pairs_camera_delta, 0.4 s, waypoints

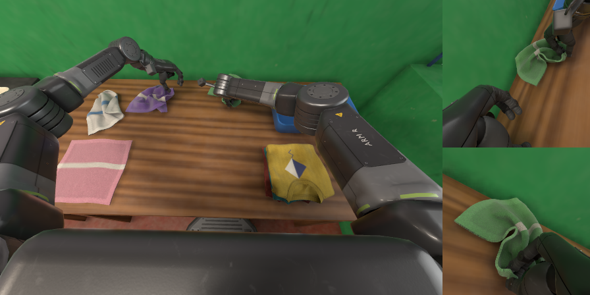R 41 -218 760, 2 44 90, 36 -84 40, 1, tips 15 36 125, 25 49 125, 6 54 126, -10 40 62, -21 40 56. L -208 -272 688, 5 45 89, -72 64 -28, 43, tips 15 -18 125, 23 -76 125, 6 -76 126, -10 -40 66, -21 -39 59. Base. Camera 565, 0 -50 -87

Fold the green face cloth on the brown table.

R: position x=+0 y=+1 z=+0 rotation rx=-0.4 ry=-0.3 rz=-0.4 grip=-1 thumb thumb_x=+5 thumb_y=+37 thumb_z=-19 index index_x=-7 index_y=-19 index_z=-9 middle middle_x=-1 middle_y=-18 middle_z=-10 ring ring_x=+0 ring_y=+1 ring_z=-4 little little_x=+0 little_y=+1 little_z=-4 | L: position x=+0 y=+0 z=+0 grip=+1 thumb thumb_x=+0 thumb_y=+0 thumb_z=+0 index index_x=+0 index_y=+0 index_z=+1 middle middle_x=+0 middle_y=+0 middle_z=+0 ring ring_x=+0 ring_y=+0 ring_z=+0 little little_x=+0 little_y=+0 little_z=+0 | base forward=+0 left=+0 turn_left=+0.0
